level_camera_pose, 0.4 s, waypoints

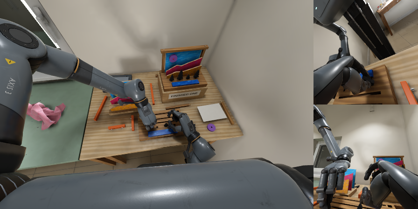R 61 537 260, -74 46 50, 4 -70 71, 9, tips 17 29 108, 26 64 109, 6 43 75, -13 40 67. L -45 580 232, 8 100 -5, -50 8 86, 0, tips 16 -37 124, 24 -55 125, 6 -45 63, -14 -42 56. Base. Head -4 57. Camera 639, 0 84 54, 100 0 0
R515634315426546550504430571009t500500500i500500500m500500500r500500500 L489645308508600495450508586000t500500500i500500500m500500500r500500500 B500500500 E500500

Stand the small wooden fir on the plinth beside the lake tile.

Rt500499500m500500499 L489646308t506478492i498522489
